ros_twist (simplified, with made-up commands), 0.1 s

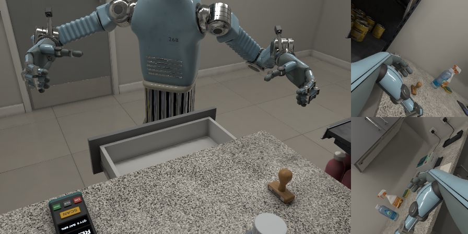R 589 -116 1149, 8 100 -1, 99 -8 -9, 108, tips 16 23 126, 25 155 127, 7 155 127, -11 156 122, -28 156 103. L 353 445 1074, 76 -61 -23, -61 -79 6, 95, tips 16 -34 126, 25 -145 128, 6 -146 127, -11 -148 122, -28 -151 106. Camera 1220 363 1433, -83 -23 -50, -28 96 2

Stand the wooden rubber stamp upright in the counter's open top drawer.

right_twist: {linear: {x: 0.000, y: 0.001, z: 0.000}, angular: {x: 0.00, y: 0.00, z: 0.00}}
right_gripper: {position: 0.108}
right_thumb: {thumb_x: 0.000, thumb_y: 0.000, thumb_z: 0.000}
right_index: {index_x: 0.000, index_y: 0.000, index_z: 0.000}
right_middle: {middle_x: 0.000, middle_y: 0.000, middle_z: 0.000}
right_ring: {ring_x: 0.000, ring_y: 0.000, ring_z: 0.000}
right_little: {little_x: 0.000, little_y: 0.000, little_z: 0.000}
left_twist: {linear: {x: 0.215, y: -0.004, z: -0.050}, angular: {x: 0.23, y: 0.36, z: 0.20}}
left_gripper: {position: 0.101}
left_thumb: {thumb_x: 0.000, thumb_y: 0.000, thumb_z: 0.000}
left_index: {index_x: 0.000, index_y: 0.000, index_z: 0.000}
left_middle: {middle_x: 0.000, middle_y: 0.000, middle_z: 0.000}
left_ring: {ring_x: 0.000, ring_y: 0.000, ring_z: 0.000}
left_little: {little_x: 0.000, little_y: 0.000, little_z: 0.000}
